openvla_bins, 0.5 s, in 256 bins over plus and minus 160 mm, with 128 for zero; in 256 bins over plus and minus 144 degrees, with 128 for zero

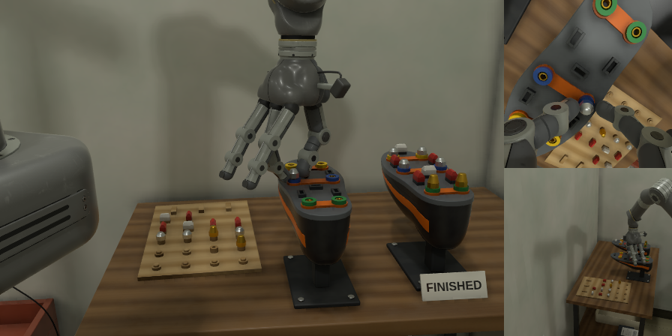R 68 -2 827, -1 97 26, -80 15 -59, 19, tips 0 -23 176, 30 111 168, 0 20 178, -30 111 168. Base. Camera 427, -3 -95 -30

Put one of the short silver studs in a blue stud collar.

128 126 127 127 108 122 35 128 127 128 128 130 126 128 128 128 128 130 126 128 128 128
